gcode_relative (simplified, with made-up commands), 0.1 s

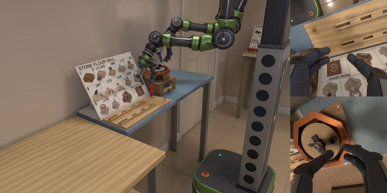R 499 119 1020, 6 13 -99, -30 -95 -14, 20, tips 0 -19 145, 12 18 146, -12 18 147. L 431 399 961, 0 -1 -100, 38 92 0, 36, tips 0 27 146, 12 -26 147, -12 -26 146. Base. Camera -340 1395 1387, 57 -73 -38, -79 -61 -3

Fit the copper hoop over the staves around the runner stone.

T1 G91 G1 X5.5 Y12.8 Z-0.2 A-1.8 B0.4 C3.8 S19.2
T2 G91 G1 X0.0 Y0.0 Z0.0 A0.0 B0.0 C0.0 S35.8
